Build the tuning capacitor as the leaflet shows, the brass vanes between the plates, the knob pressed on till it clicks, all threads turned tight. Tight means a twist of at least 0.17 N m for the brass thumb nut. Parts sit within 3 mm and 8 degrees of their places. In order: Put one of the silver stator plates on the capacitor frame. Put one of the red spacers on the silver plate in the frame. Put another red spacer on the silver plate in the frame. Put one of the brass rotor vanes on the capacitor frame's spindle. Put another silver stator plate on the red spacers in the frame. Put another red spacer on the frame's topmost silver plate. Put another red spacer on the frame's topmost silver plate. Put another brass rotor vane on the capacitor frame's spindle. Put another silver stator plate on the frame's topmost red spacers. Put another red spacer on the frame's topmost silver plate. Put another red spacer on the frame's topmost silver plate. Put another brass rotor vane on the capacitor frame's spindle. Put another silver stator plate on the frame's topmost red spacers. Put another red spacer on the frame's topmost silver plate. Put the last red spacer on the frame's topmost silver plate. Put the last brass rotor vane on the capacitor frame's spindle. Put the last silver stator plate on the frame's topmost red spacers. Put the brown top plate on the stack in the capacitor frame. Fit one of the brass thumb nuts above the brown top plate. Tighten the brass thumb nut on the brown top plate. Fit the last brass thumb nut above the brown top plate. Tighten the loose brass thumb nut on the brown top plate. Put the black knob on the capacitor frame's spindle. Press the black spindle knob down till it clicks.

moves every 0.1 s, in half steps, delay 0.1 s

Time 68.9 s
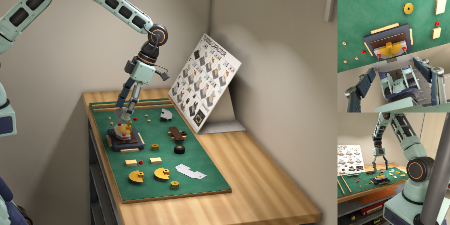C523 R471682687460591490523500403105e422576696

R500500500
R500504500499500502500
R500508500499500504500
R502510501499500504500
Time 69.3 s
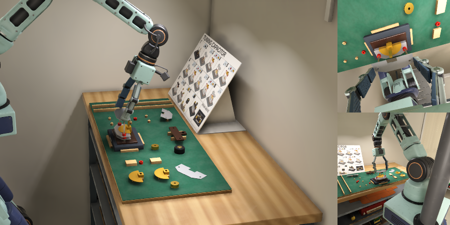C523 R471682687459591490524499403105e423577696

R502508501
R500508500
R498508499
R500506500
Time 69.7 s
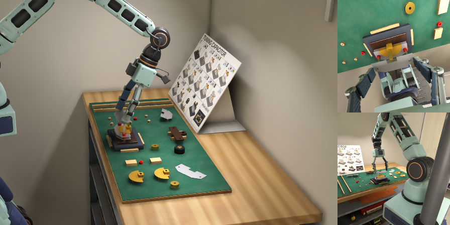C523 R471684687458590489524499403105e424578696

hold
hold
hold
R500514500
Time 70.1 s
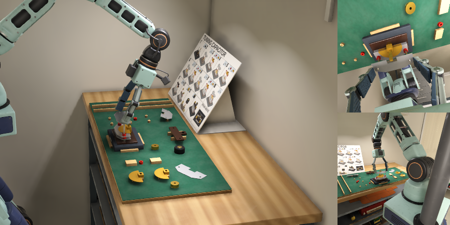C523 R471685687458590489524499403105e424578696

R500530500
R500538500
R500536500
R500526500
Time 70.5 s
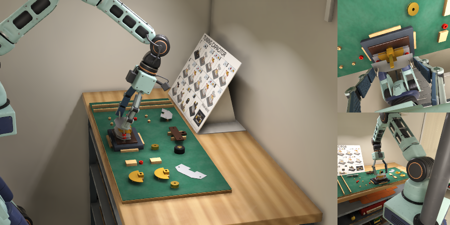C523 R471692687458590489524499403105e427581697

R500518500500500500510
R500508500500500500509
hold
R500500500
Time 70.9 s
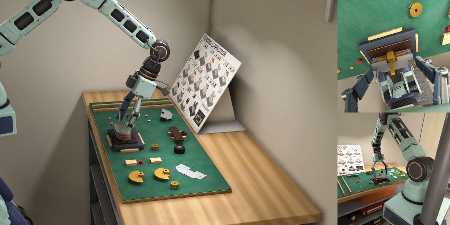C523 R471694687458590489524499403114e428582697

hold
hold
hold
R500470500
R500440500
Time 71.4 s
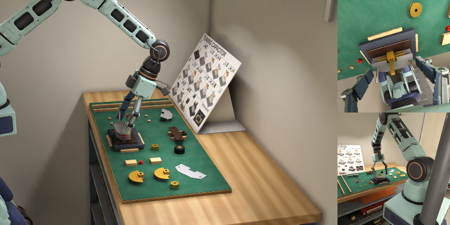C523 R471692687458590489524499403114e427582697

R500426500
R499432502501504498460
R499452512502526492460
R494474521502548486460
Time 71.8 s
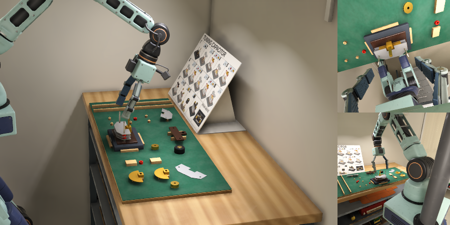C523 R471678688460591493516499401103e421574695

R492488529501560482460
R491494539499562481460
R492496543497560482460
R492498545495560482461
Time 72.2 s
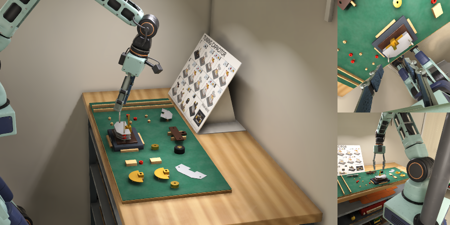C523 R469677697475597508466499406040e411567694

R491498541492560483500
R491498541490560483500
R491500539490562485500
R491500539487562486500
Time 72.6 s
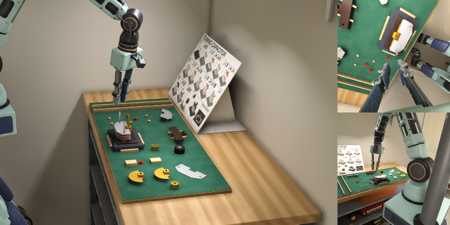C523 R467677706492599509428500431023e400561697

R492502537485560488500
R492508537484558489500
R493534527489544493500
R496566515495524496500e517524544
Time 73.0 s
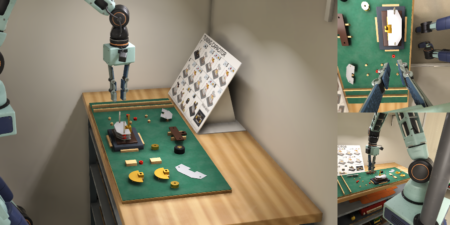C523 R465680712500600502409501459023e394560703

R500590506496510499500e536534543
R499592502e545536531
R501560498e531524515
R500520500
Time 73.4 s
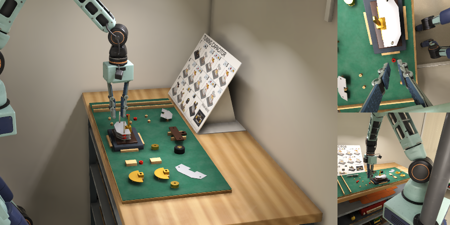C523 R465697713500600499407500463023e401567711

hold
hold
hold
hold
R501520498
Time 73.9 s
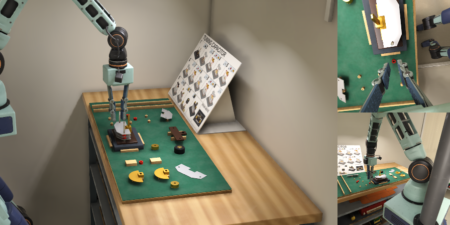C523 R465697713501600500407500463023e401567711

R501540498
R500544500
R500534500
R500518500
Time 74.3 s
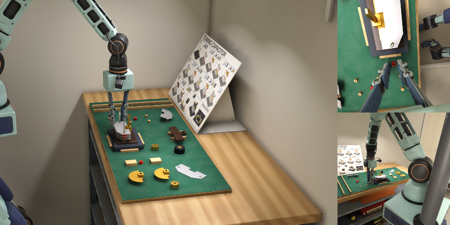C523 R465704713500600500407500463023e406570712

R500506500
R500500500
R500500500502502501487
hold
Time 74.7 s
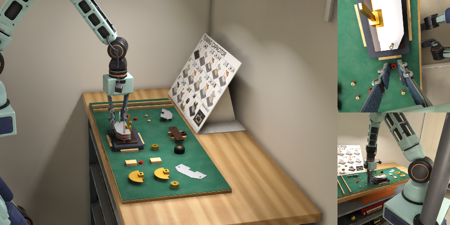C523 R465706713500600500407500463021e407571712

R500500500500500500500
hold
hold
R501500498500500500497
R500500500500500500497
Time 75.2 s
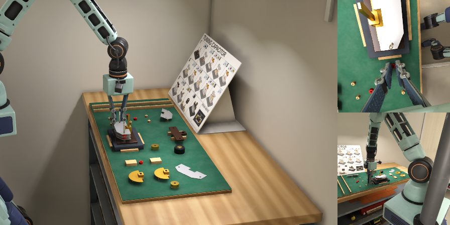C523 R465706713500600500407500463012e407571712

R500500500500500500497
hold
R500494500
R500472500
R500446500500496500500
